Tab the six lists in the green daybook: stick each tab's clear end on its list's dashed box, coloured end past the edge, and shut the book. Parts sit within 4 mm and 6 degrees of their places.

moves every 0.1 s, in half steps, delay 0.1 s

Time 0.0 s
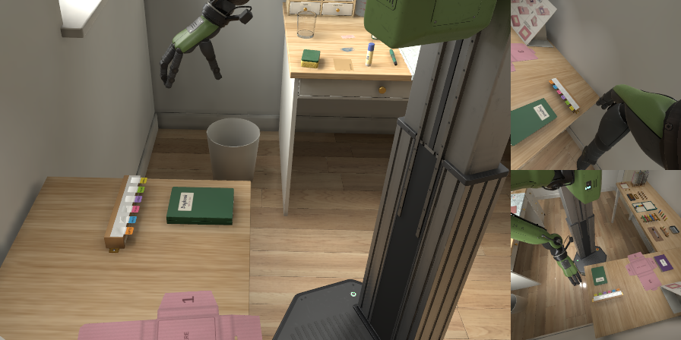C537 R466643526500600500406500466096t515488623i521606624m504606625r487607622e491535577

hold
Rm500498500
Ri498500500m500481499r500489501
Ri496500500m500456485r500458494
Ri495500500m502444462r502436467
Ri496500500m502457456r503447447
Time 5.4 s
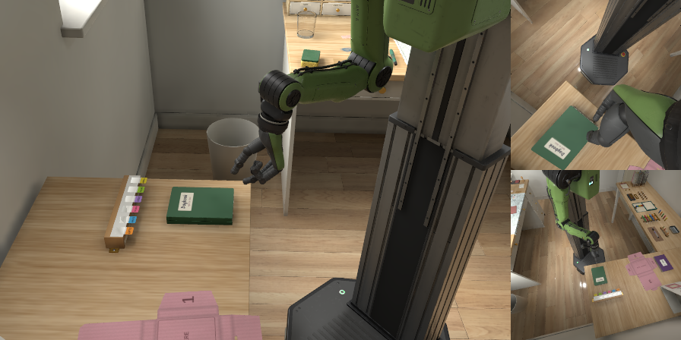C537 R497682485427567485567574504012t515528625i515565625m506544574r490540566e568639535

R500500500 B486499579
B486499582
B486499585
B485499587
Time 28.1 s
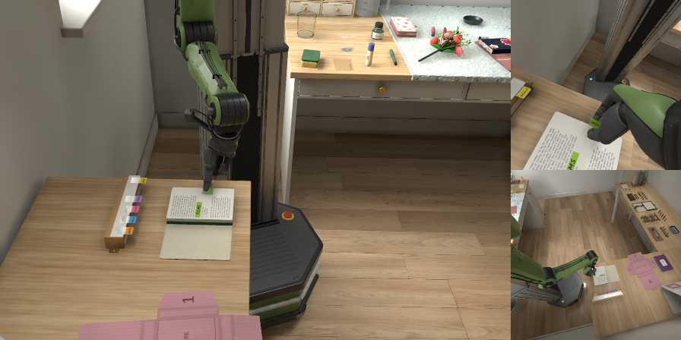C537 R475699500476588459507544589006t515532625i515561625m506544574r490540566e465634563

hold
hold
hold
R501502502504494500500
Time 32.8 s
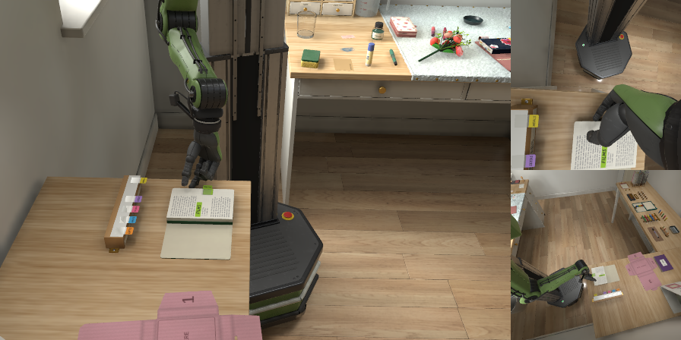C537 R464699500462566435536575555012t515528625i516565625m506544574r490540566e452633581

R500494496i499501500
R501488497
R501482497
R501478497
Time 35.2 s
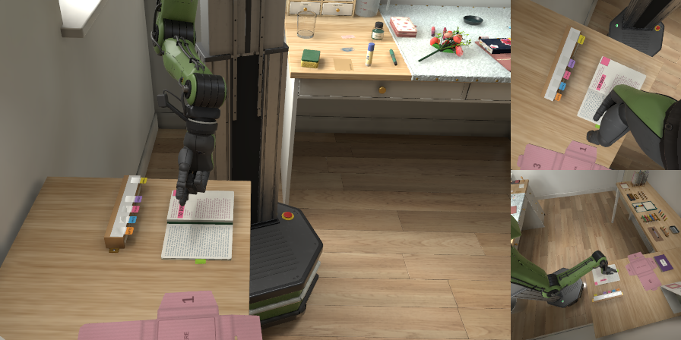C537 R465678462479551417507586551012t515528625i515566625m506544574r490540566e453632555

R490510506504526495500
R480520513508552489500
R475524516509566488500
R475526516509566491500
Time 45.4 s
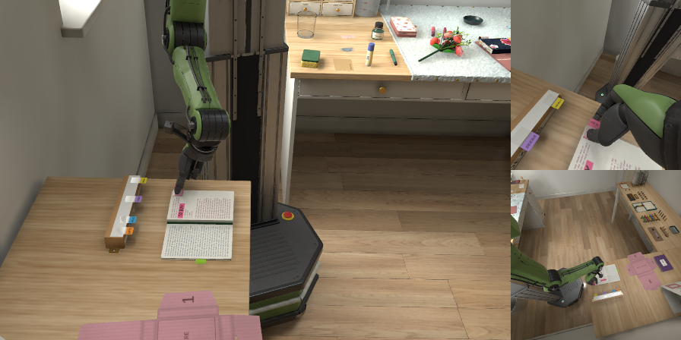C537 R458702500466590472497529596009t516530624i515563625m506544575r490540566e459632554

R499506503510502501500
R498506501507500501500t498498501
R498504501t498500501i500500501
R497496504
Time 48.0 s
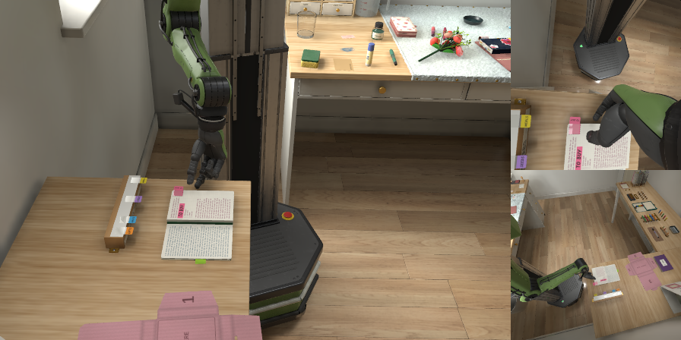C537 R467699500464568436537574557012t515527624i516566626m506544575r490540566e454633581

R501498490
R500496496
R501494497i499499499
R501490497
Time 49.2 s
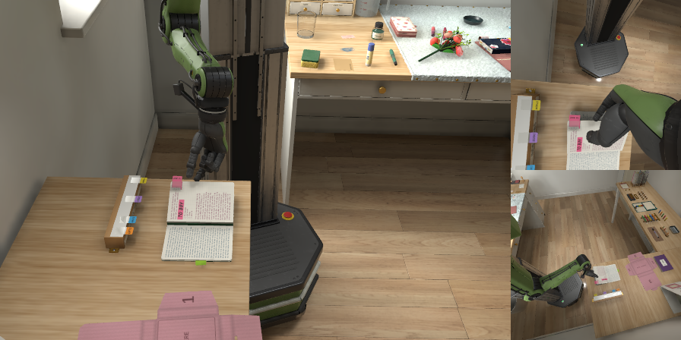C537 R468689495463566435536575556012t515527624i515565625m506544575r490540566e454633577

R500452459493490504500
R499456450491486505500
R500462438491480508500
R499470429491478508500
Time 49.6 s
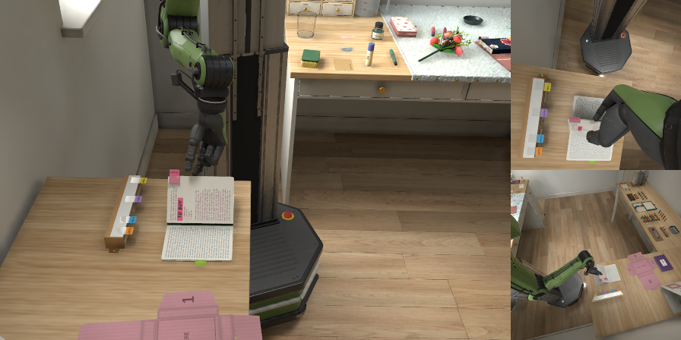C537 R468679487466562429530578555012t515527624i515565625m506544575r490540566e453633571

R499484420491476508500
R499498416491476509500
R500512418493476508500
R501520428495480507500
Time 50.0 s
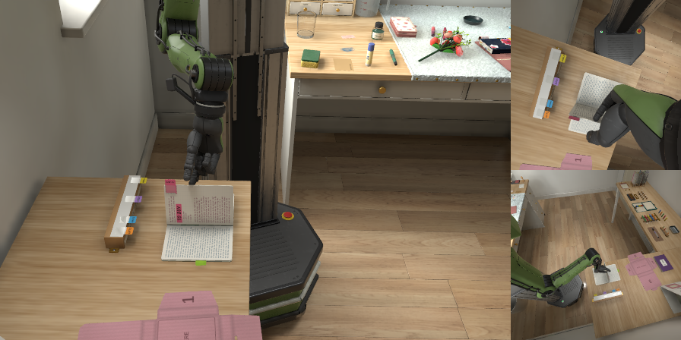C537 R468675471475556421516583553012t515527624i515565625m506544575r490540566e454633561

R502516458497488504500
hold
R500500500
R499500503i501501500
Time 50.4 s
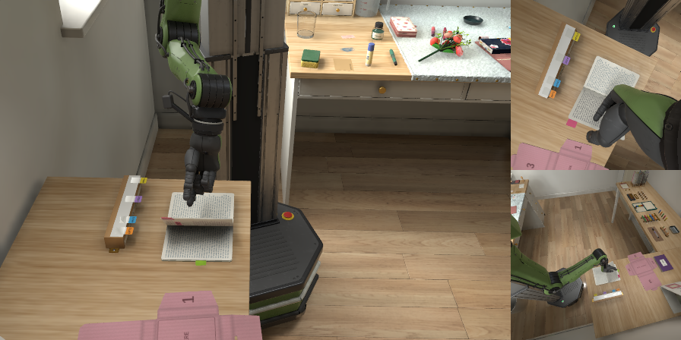C537 R468678461481553418508584553012t515527624i515565625m506544575r490540566e456632554

hold
hold
R506514552506512494500i499500500
R510526604511526487500
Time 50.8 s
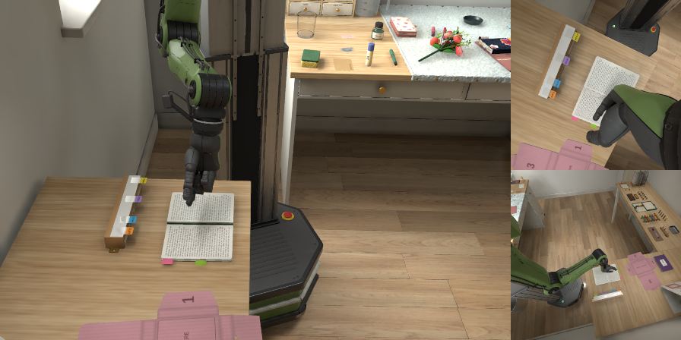C537 R468678461481553418508585553012t515528624i516566625m506544575r490540566e456632554

R513532633515534485500
R512530631515534485500
R513538621515532487500
R511546606515530489500
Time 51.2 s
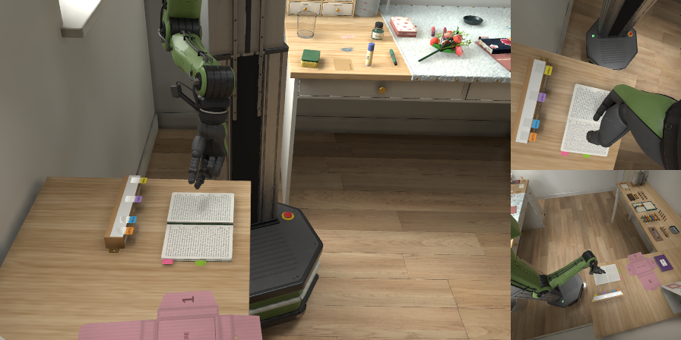C537 R470684485470562428527578556012t515528624i515566625m506544575r490540566e455634570

R508552567509520492500
R504556532
R502544508502502499500
R501528502
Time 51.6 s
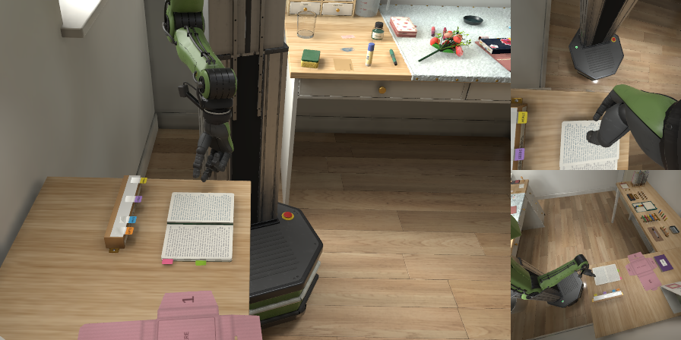C537 R471694500464569437540572556012t515528624i515566625m506544575r490540566e456633580

R502512499
R503506501500500500500
hold
hold
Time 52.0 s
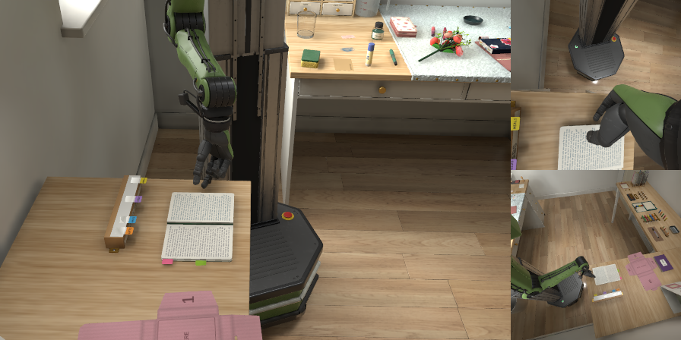C537 R471698501464570438540572557012t515528624i515566625m506544575r490540566e457634580

hold
R500500500
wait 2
R499506494498498501500
R498512485498496501500
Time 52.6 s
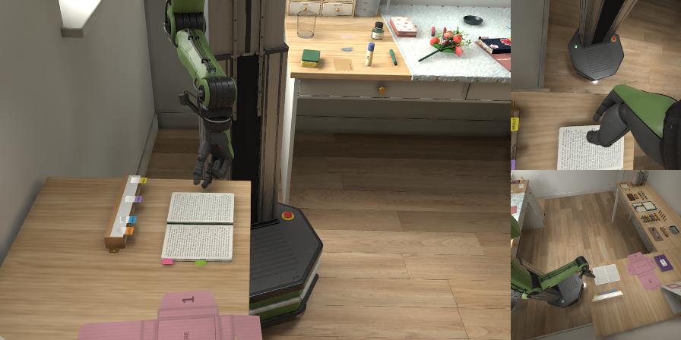C537 R471698501464570438540572557012t515528624i515566625m506544575r490540566e457634580

R498510480
R499504482
hold
R500498496500498500500
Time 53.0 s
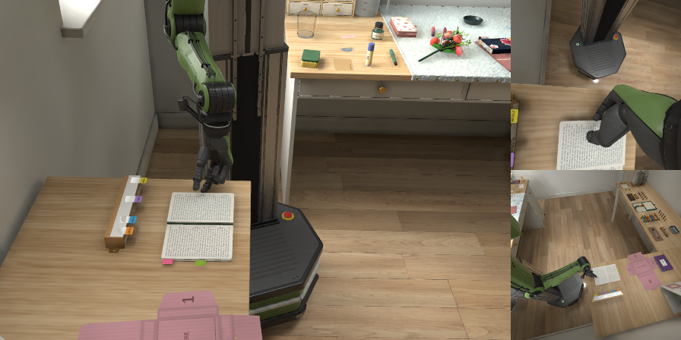C537 R471700497465569436539572557012t515528624i515566625m506544575r490540566e457634577

R501494497
R501488497500500500500
R501482497i500500501
R498478497
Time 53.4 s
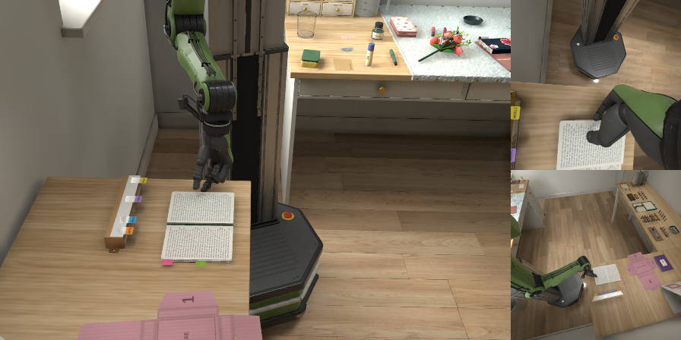C537 R471698497465569436539573557012t515528624i515566625m506544575r490540566e457634577

R500474496498500501500
R501468493
R500462488
R499456482499498503500i500499499
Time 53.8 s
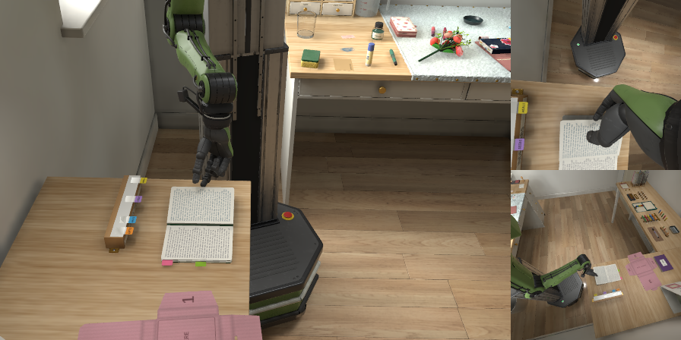C537 R471693496465568436538573556012t515528624i515566626m506544575r490540566e457634577

R500454475499498503500
R499452469497496504500
R501452461493490504500
R499456453491484505500
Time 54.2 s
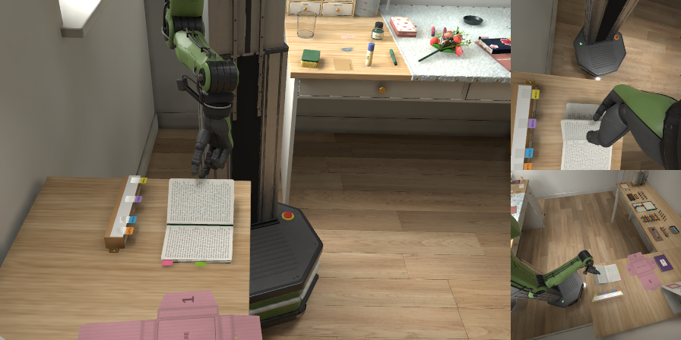C537 R471683490465566434535575556012t515528624i516565625m506544575r490540566e457634573

R499460441490480506500
R499470429491478508500
R501484419491476508500
R500496415491476508500
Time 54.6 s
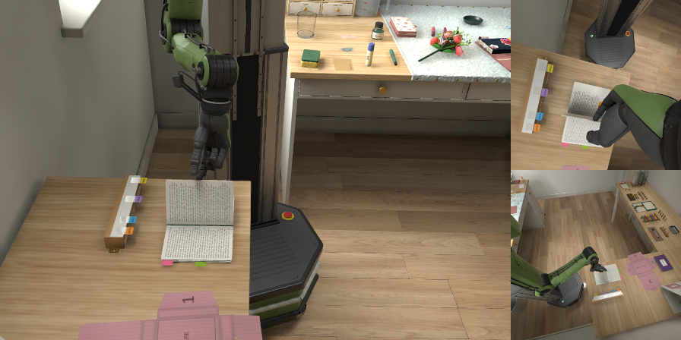C537 R472675477472560425524580555012t515528624i516565625m506544575r490540566e456634565

R499510420493476508500
R500518431495480507500
R500514459496488505500
R501506486
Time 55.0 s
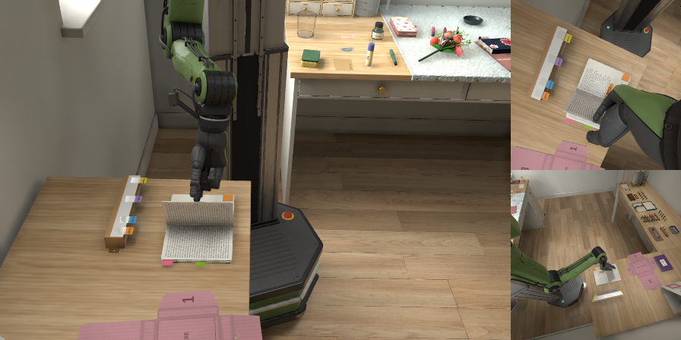C537 R472677461481555419511583554012t515528624i516565625m506544575r490540566e458632554

hold
R501500502500500500500
hold
hold
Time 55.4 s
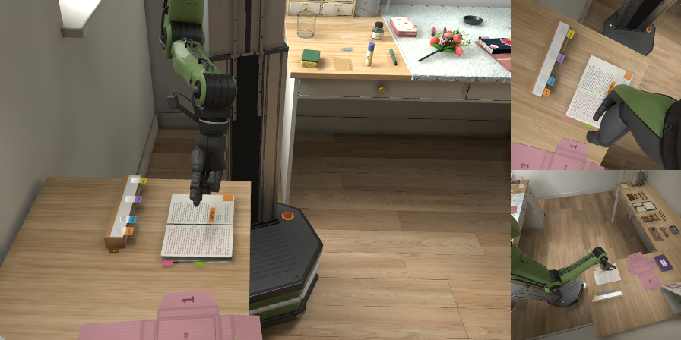C537 R472678461482555418510584554012t515528624i516565625m506544575r490540566e458632553

R497502499502504499500
R486510499504526495500
R472518495509550492500
R466524492512564493500
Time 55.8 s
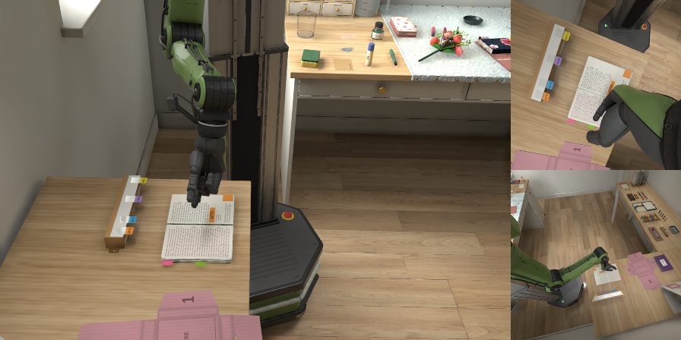C537 R470679461474557422518582554012t515528624i516565625m506544575r490540566e458632551

R464524488510568494500
R465526490510568497500
R465526490508568498500
R463526491507568501500
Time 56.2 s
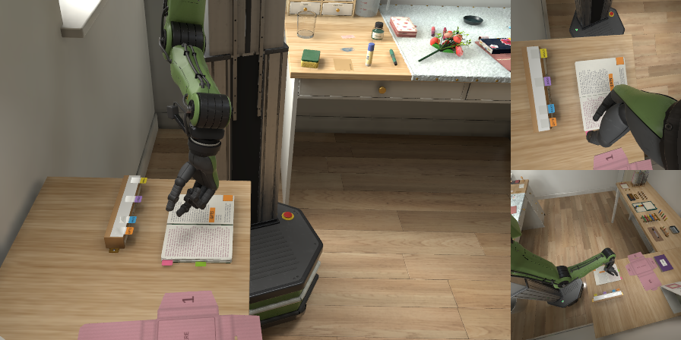C537 R461685459444563447545577545012t515528624i516565625m506544575r490540566e460628541

R462526489505570502500
R462528489501570502500
R461528488497568502500
R457530489490566503500
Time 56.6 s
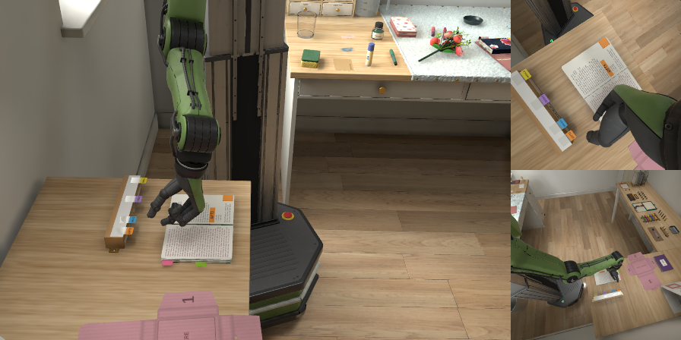C537 R452690459425563482560577520012t515528624i516565625m506544575r490540566e462622528

R456528490488564502500
R458528494488550502500
R463522495492534502500
R469518497494518501500
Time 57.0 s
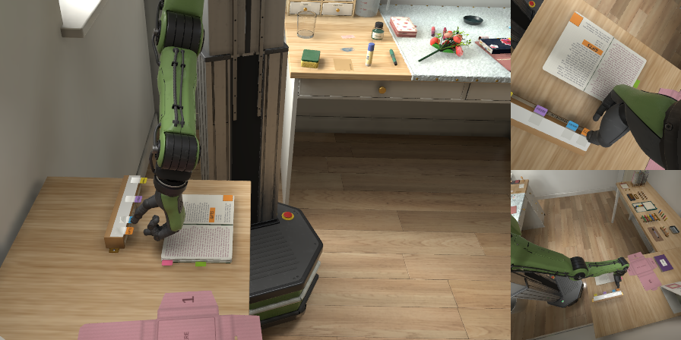C537 R443696458422561508561579489012t515528624i516565625m506544575r490540566e461615518

R477512499
R485508502
R491502500500498500500
R496500497
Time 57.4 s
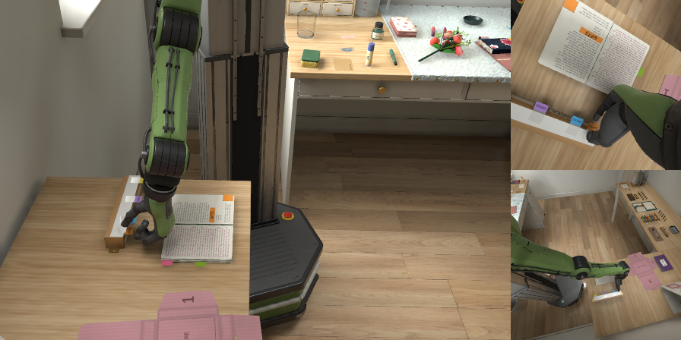C537 R438698458422561511559579485012t515528624i516565625m506544575r490540566e460612515

R499500498
hold
hold
hold
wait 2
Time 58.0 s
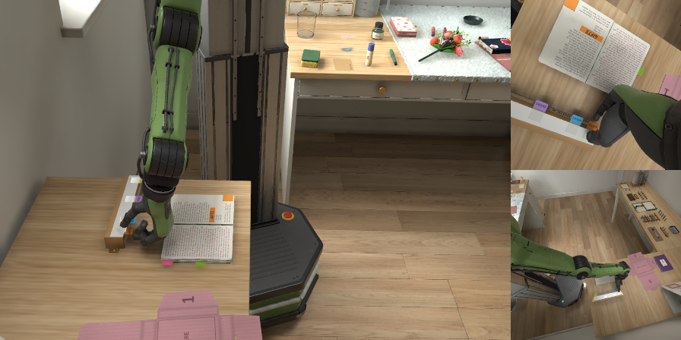C537 R438698458421561511559579485012t515528624i516565625m506544575r490540566e460612514

R499500503t500505500i500496500
R497500504
Rt500505500
R500500500500500500500t500505500i500496500
Rt500505500i500496500
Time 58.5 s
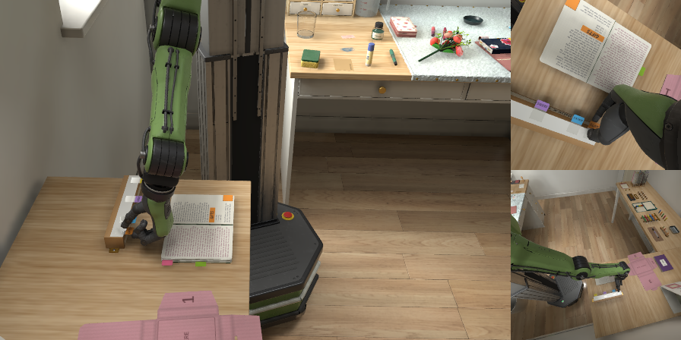C537 R437698458421561511559579485006t515532625i516562625m506544575r490540566e460612515

Rt500505500i500496500
Rt500505500i501496500
R500496500t500505500i501496500
R507484501501500502500t500505500i501496500
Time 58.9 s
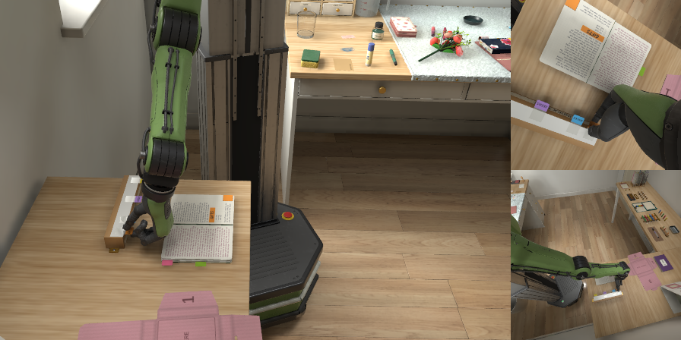C537 R437699458421561511559579485000t515537625i516557625m506544575r490540566e460612515

R513472502t500505500i500497500
R521464504503498501500t500504498i500497498m500500499
R527464512504490500500t501508497i501493497m501500497r500500497
R546478534511470499500i501493497
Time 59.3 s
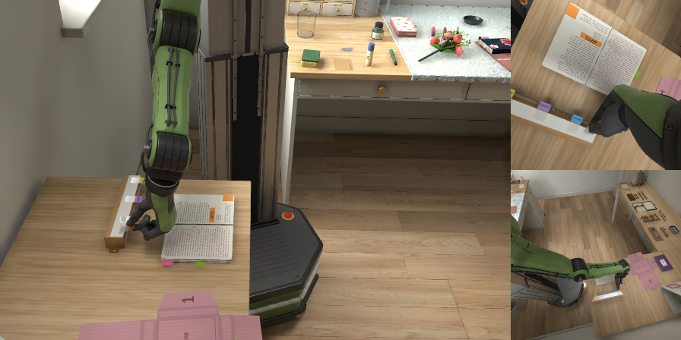C537 R440694458421560511559580486000t515542625i516554626m506544575r490540566e459615518

R562492557516450496500i501493498m500500497r500500497
R570500571516438491500m500500497r500500497
R570502571510436490500m500500497
R567502570502434487500t500507498m500500497r500500497
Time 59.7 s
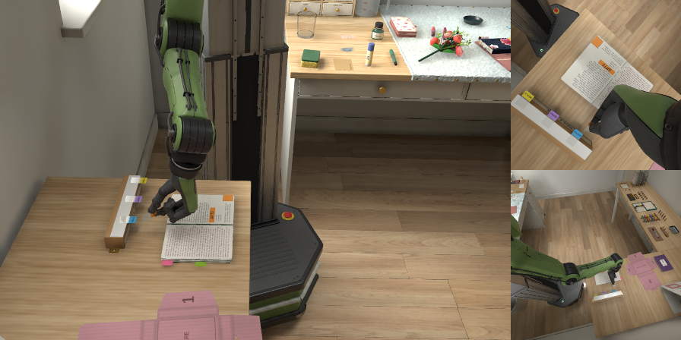C537 R451691467422562492562578511000t515542624i516553625m506544571r490540562e460625533

R566502569498434488500m500500497r500501497
R565504567494436485500
R564504565490438487500t501508497m500500497r500501498
R565504567488436486500
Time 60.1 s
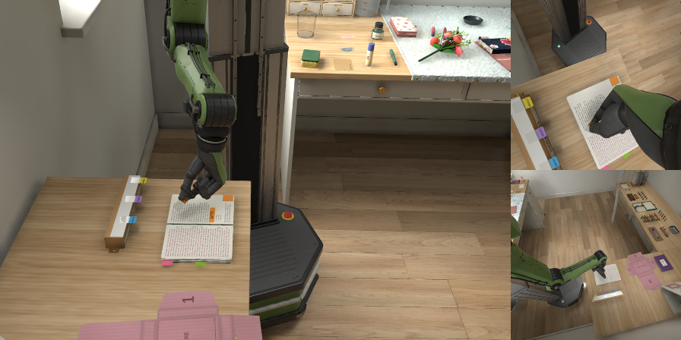C537 R466692480440569459557573539000t515542624i516553625m506544567r490541558e460633554

R566504569486436487500m500500497r500501498
R568508568486438487500
R566514564488444491500
R545520539492462493500m500501498r500501499
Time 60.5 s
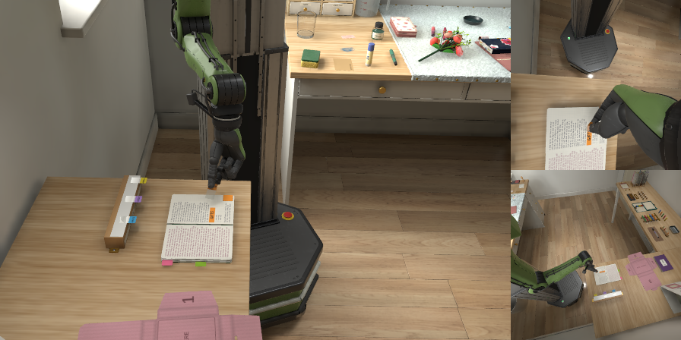C537 R481693493471568432542572555000t515543624i516553625m506544564r490542556e462634577

R521526513
R506524499500496500500
R501514497
R500506500
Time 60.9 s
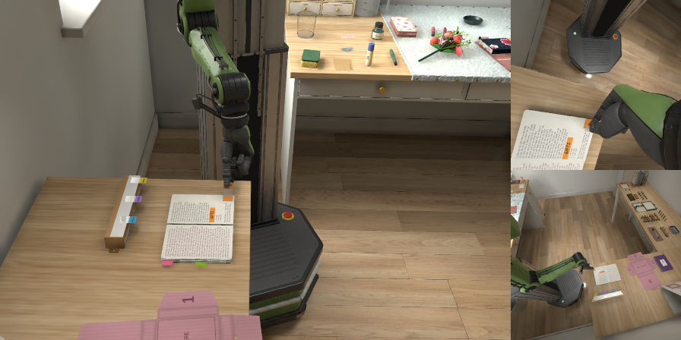C537 R487697498485566426534574558000t515543624i516553625m506545563r490543556e465634583

hold
hold
R502500499
hold
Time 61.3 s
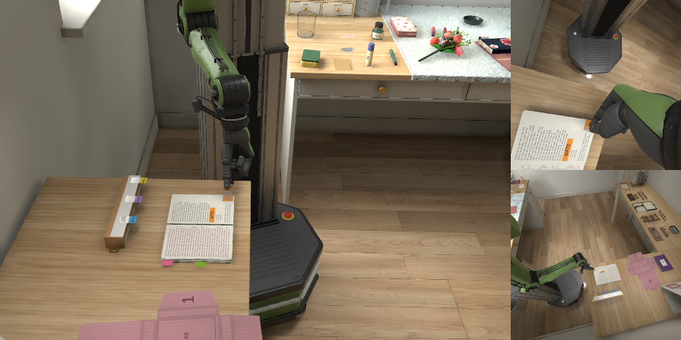C537 R487698498485566426534574558000t515543624i516553625m506545563r490543556e465634583

hold
hold
R499500498t501505498i501495498
R498500497500498500500t500502499i500498499
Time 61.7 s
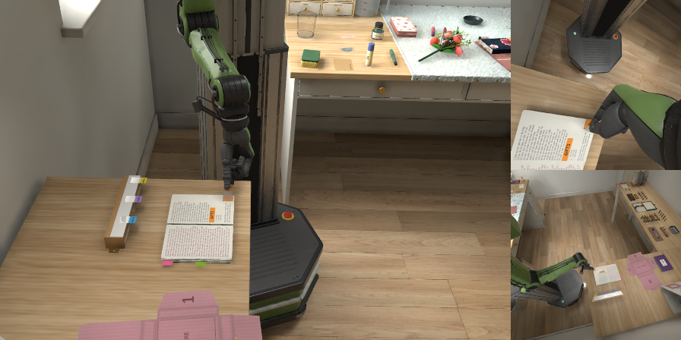C537 R487698498485566426534573559000t515543624i516553625m506545563r490543556e465634583

Rt500499500i500501500
Rt500498500i500503500
R500500500500500500500t500497500i500504500
Rt500496500i499504500
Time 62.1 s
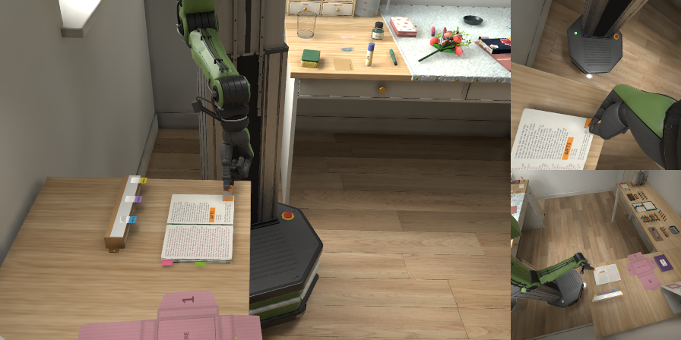C537 R487698497486566426534574559000t515540624i517555625m506545563r490543556e465634583

Rt500493500i499506500m500499505r500498504
Rt500494500m500499504r500497506
Rt500495500i499504500m500499508r500498508
Rm500500504
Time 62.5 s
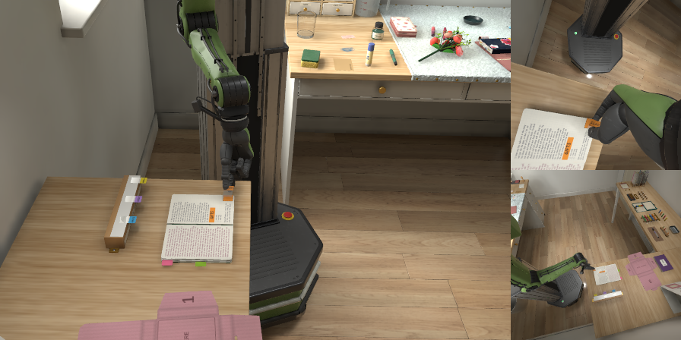C537 R487698497486566426534574559003t515534624i516561625m507544566r490540560e465634583

Rm500501504r500500504
Rm500500502r500500503
R500502500509496504500m500500502
R502504499522492511500m500500502
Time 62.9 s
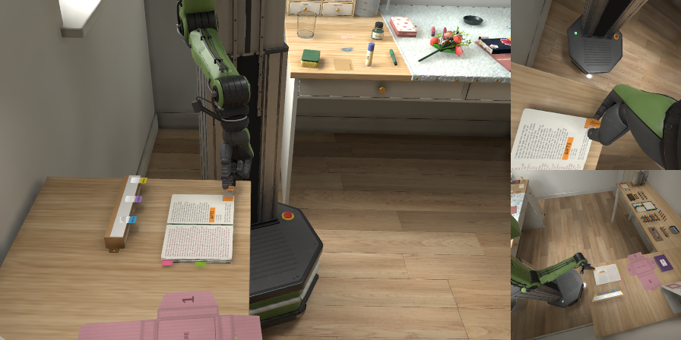C537 R487698497486566426533574559006t515532624i515563625m507544571r490540565e465634583

R503504496530490513500m499500502
R502504495533490514500
R503506496532490512500m500500502
R501504497532490512500m500500501
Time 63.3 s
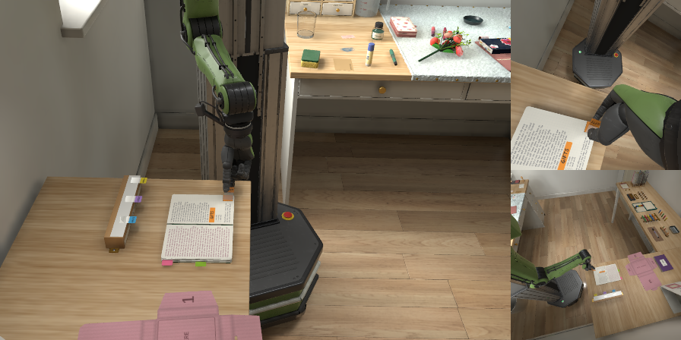C537 R487700497484579440523562575006t515532624i515563625m506544573r490540566e468635574

R501504497531490510500
R501504497531488510500
R501504497522492506500
R501502497511496503500
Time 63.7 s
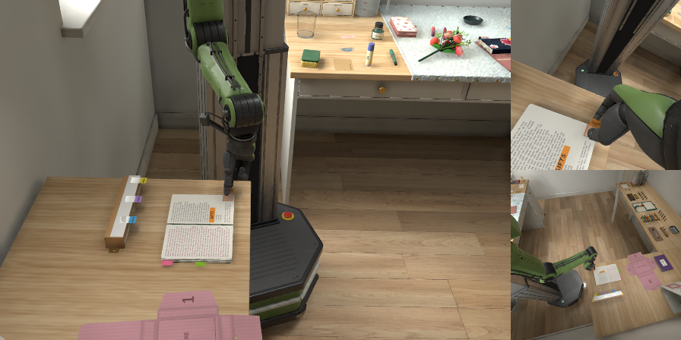C537 R487701497482588457512545588006t515532624i515563625m506544574r490540566e472634562

hold
hold
hold
hold
